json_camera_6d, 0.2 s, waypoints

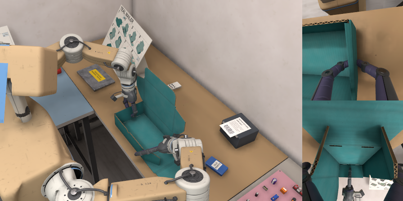R 19 180 1233, -44 6 89, -82 37 -43, 126, tips 0 -101 126, 0 100 130. L -93 64 1369, 5 80 59, -55 -47 69, 8, tips 0 16 144, 0 -9 144. Base. Camera 1019, 3 -73 -68
{"right": {"position": [0.019, 0.180, 1.233], "rotation": [0.361, 0.926, 0.113, -0.820, 0.373, -0.434], "gripper": 0.126, "thumb": [0.000, -0.101, 0.126], "index": [0.000, 0.100, 0.130]}, "left": {"position": [-0.093, 0.064, 1.369], "rotation": [-0.834, 0.359, -0.419, -0.549, -0.473, 0.689], "gripper": 0.008, "thumb": [0.000, 0.016, 0.144], "index": [0.000, -0.009, 0.144]}, "base": [0.000, 0.000, 0.000]}

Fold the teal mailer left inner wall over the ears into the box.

{"right": {"position": [0.019, 0.180, 1.233], "rotation": [0.364, 0.925, 0.111, -0.820, 0.375, -0.433], "gripper": 0.126, "thumb": [0.000, -0.108, 0.120], "index": [0.000, 0.105, 0.126]}, "left": {"position": [-0.094, 0.065, 1.372], "rotation": [-0.834, 0.359, -0.419, -0.549, -0.461, 0.698], "gripper": 0.000, "thumb": [0.000, 0.003, 0.138], "index": [0.000, 0.015, 0.131]}, "base": [0.000, 0.000, 0.000]}
